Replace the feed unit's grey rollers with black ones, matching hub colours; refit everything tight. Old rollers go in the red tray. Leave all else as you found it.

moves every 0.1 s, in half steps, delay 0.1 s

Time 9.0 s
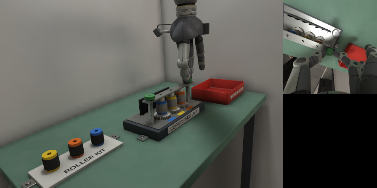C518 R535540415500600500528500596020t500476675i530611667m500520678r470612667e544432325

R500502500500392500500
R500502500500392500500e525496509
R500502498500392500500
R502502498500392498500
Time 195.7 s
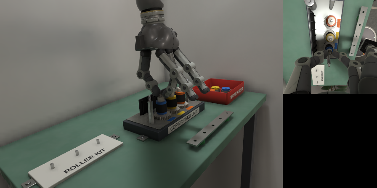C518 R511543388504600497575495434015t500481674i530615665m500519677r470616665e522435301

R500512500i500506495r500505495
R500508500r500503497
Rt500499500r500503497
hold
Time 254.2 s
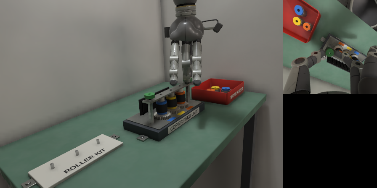C518 R535540415500600500476500403031t500472676i530622659m500526678r470624657e570429333

Rt500505500i500503497m500496500
Rt500499500m500496500
Rt500501500m500500501
Rt500505498i500502498m500494498r500498502
Rt500510496i500499501m500488495r500494505
R500500500500512500500t500513495i500495504m500483493r500493506
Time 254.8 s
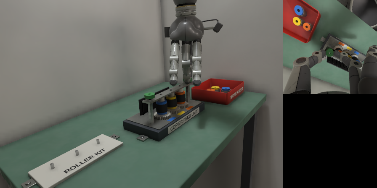C518 R535540415500600500475500403023t500475676i530621661m500522678r470624657e570429333

R500500500500552500500t500511496i500493506r500492506
R500498500500590500500t500511496i500492506r500492506
R500498500500602500500t500511497i500493505r500492506
R500500500500604500500i500495503r500492505
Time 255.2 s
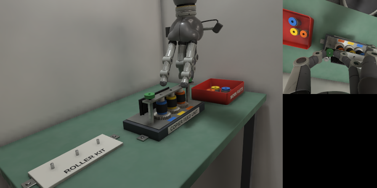C518 R535540415500600500441500419020t500477675i530613667m500520677r470615664e567428332

R500500500500604500500r500492505
R500500502500602500500i500501499r500492505
R500500502500602500500r500492505
R500500502500604500500r500492504
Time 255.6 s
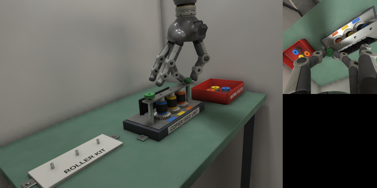C518 R534540415500600500401500486020t500477675i530603673m500521677r470606671e562429330

R500500502500604500500r500493504e467504490
R500500502500606500500
R500500502500608500500r500496502
R502500502500608500500
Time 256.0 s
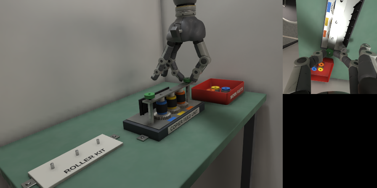C518 R534540415500600500422500563020t500477676i530603673m500521677r470598675e555429328

R502500502500608500500
R502500502502608498500
R502500502500608498500
R502500502500608500500
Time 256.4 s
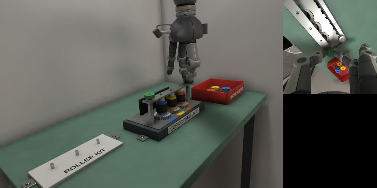C518 R534540415500600500495500600020t500477676i530603673m500520677r470595677e549431326

R504500502502608500500
R504500500502608500500
R504500500500608500500e458518489
R504500500500608500500
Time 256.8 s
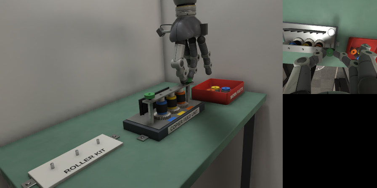C518 R534540415500600500572500570020t500477676i530603673m500520677r470595677e542433324

R502500500500608498500
R502500498500608498500
R502502498500608500500
R502500498500608500500
